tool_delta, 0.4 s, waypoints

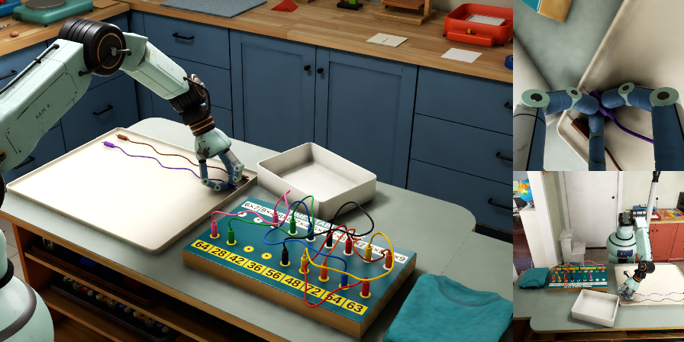R -78 858 1451, 41 87 -28, -71 49 50, 8, tips 0 -9 126, 13 5 130, -13 5 131. Base. Camera 1669, -1 49 87, 100 2 0

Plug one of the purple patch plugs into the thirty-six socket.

R500498498500500500492t500498504i487497491m513498491 B500500500
